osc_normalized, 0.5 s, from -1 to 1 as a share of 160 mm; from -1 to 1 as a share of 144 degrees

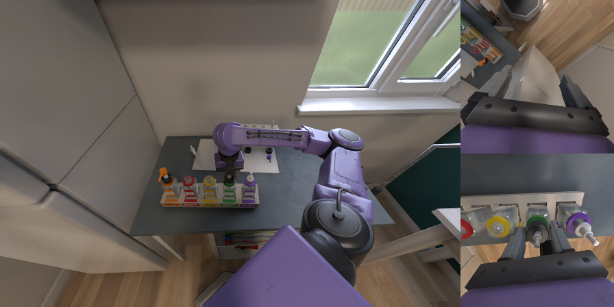R 389 -259 158, 0 0 -100, -50 -86 0, 47. L 379 250 534, 0 0 -100, 0 100 0, 94. Base. Head -38 46. Camera 114 -49 653, 55 -43 -72, -61 -79 0

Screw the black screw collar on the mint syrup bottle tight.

[-0.002, 0.002, -0.001, -0.001, -0.001, 0.339, 0.29, 0.000, 0.000, 0.000, 0.000, 0.000, 0.000, -1.00, 0.000, 0.000, 0.000, 0.000, 0.000]
